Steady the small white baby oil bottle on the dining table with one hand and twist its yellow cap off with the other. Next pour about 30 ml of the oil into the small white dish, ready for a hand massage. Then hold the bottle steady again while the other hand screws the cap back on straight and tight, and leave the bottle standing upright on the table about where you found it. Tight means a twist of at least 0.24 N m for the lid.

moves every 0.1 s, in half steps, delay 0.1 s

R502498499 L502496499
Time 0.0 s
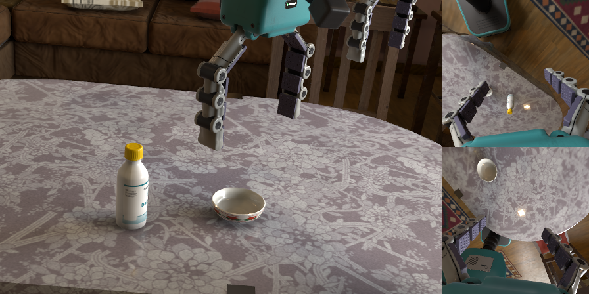C526 R567565478500600500566500575116e644463415 L516565394500600500434500425116e594459339

R499500496501500502500 L499498503
R493502494 L497498510500504500500
R480510487504500505500 L488502524500508500500
R466520479508498510497 L479504539500512500495
R446534468512498515500 L465510559500518500500
R427544458514496520492 L456514578500524500490
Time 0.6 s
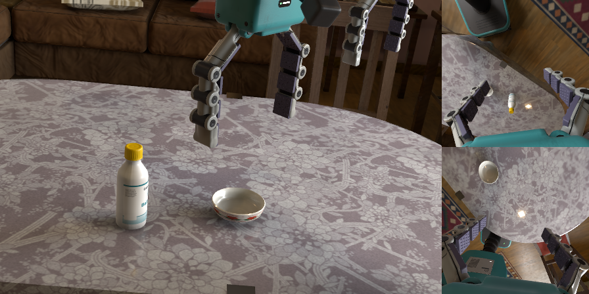C526 R565566476498600502566500575116e643463415 L514565398500600500432500427110e592460341

R412556451519496525500 L446518597500532500500
R399564446520496529484 L438522611500538500485
R391568442523494532500 L434526621503542501500
R388570441524494533487 L431528624503546501481
R386570442525494535500 L432530622503548501500
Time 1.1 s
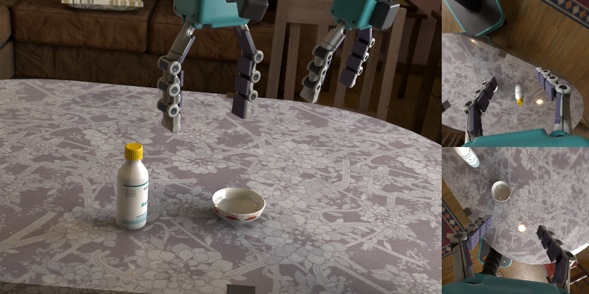C526 R548578467482597514564501577100e637465413 L503569416501600499418500443087e578467354

R385572444526494537493 L434532616501550502482
R382572448528494538500 L440532610501552502500
R381574450529494540495 L446534601503552501490
R382572452530492542500 L450534591503552501500
R383572456530492542500 L455534582503552501500
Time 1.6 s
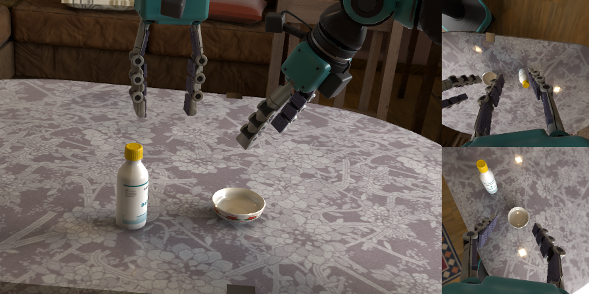C526 R524593457459586530561501579078e621472412 L490576439501600499403500474048e564481370

R386570463531492541500 L462534571501552502500
R391566470531492541500 L468534560501552502500
R402560476528494538500 L475532546501548502500
R420550482524494533500 L482528535503542501500
R439536488519496527500 L488520524503532501500
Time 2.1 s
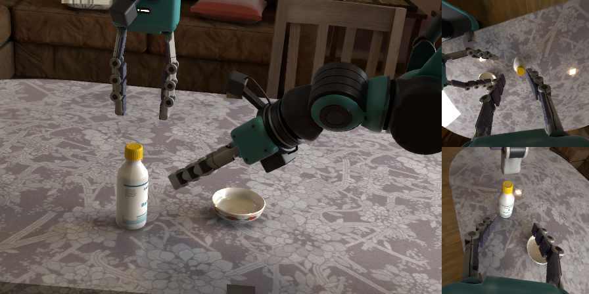C526 R502607450436563543556501583079e599491410 L482584453500600499400500509049e556496380

R460524492514496518500 L493514516500524500500
R477512496509498512500 L499506509500514500500
hold
R497500499
hold
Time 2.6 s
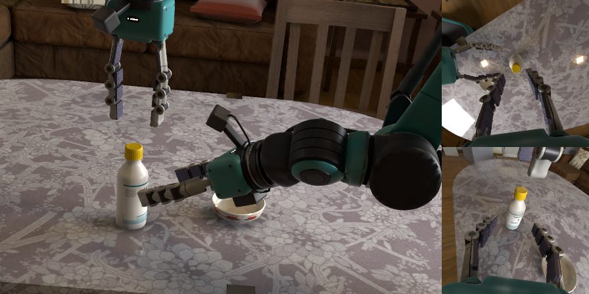C526 R493613448428550547555500584079e591503409 L480587456500600500403500525049e554501383

hold
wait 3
R503494501 L504494499
hold
R504494500 L504494500
R504494500 L504494500
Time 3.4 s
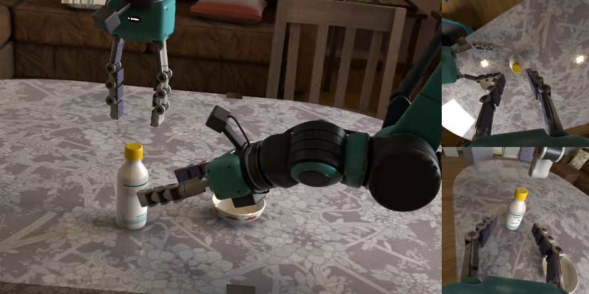C526 R493613448427550547555500584079e591503409 L480587456500600500403500525049e555501383

hold
hold
hold
R497500503 L502498499500506500500
R491506506 L502498499500512500500
R479514513 L500500500500524500500
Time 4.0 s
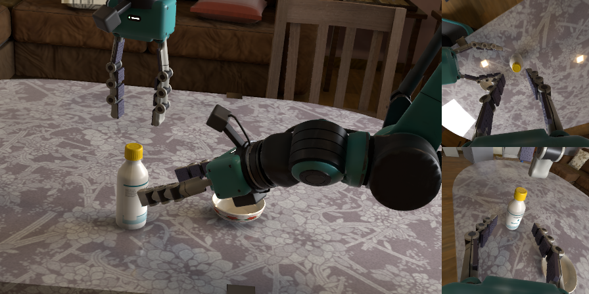C526 R493613449427550547555500584079e591503409 L480587456500600500404500527049e555501383

R469522519500500500496 L500500500500534500500
R455528528 L500502500501544502500
R447530534498498501483 L500502500501548502497
R447524534 L500504500500550500500
R452516530501498502495 L500504500500550500500
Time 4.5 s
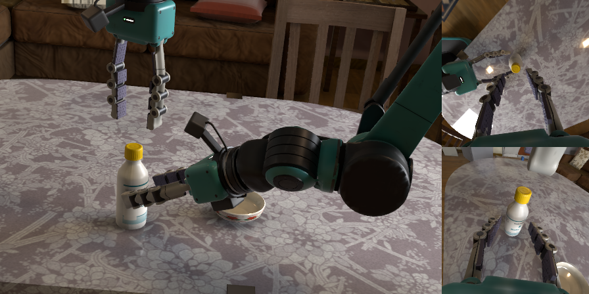C526 R485618453427550547554500584060e588509411 L480588456500600500413500550048e554501383

R462508524 L500504500500550500500
R474502517500500500482 L502504499500550500500
R487498511 L502504499500550500500
L503504501500550500500
R499498503 L503506501500550500500
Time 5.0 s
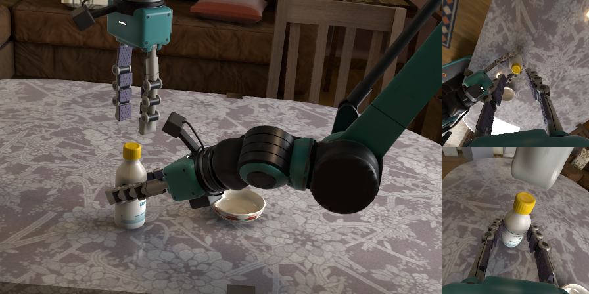C526 R478620457427550547554500584045e587515414 L479589456500600500435500576046e554502383

L503506501500550500500
R500498500501500502494 L502508499500552500500
L500508500501552502500
L500508500501550502500
R502498499500500500500 L500508500500550500497
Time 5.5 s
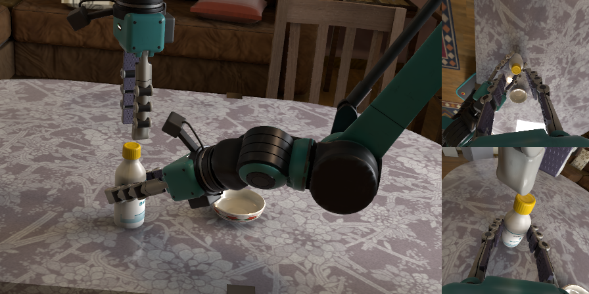C526 R478620457427550547554500584045e586515414 L479591457500600500466500594046e554503384

L502508499500548500500
L502508499500546500500
L504506499500538500500
L503502501500528500500
L503500501500518500500
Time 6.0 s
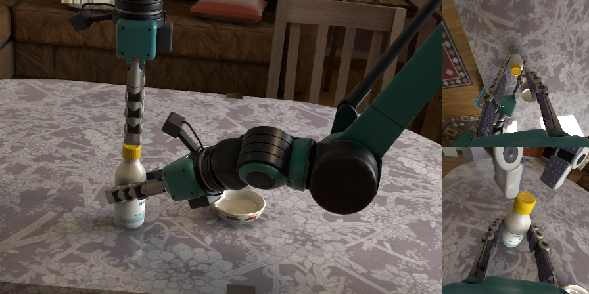C526 R478620457427550547554500584045e586515414 L479593456500600500496500600043e553504384

hold
hold
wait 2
L500506500
L498516501500500500497
L499526503
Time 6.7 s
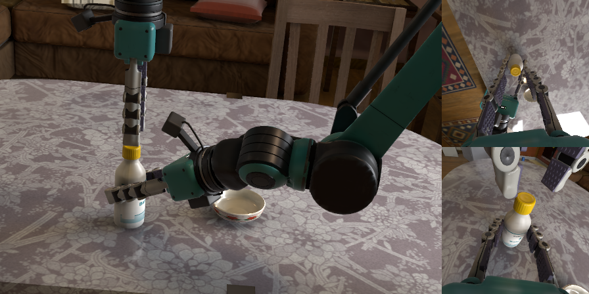C526 R478620457427550547554500584045e586515414 L479594457500600500502500600043e553504384

L499530503500500500496
L501528502
L501522502
hold
L502504499
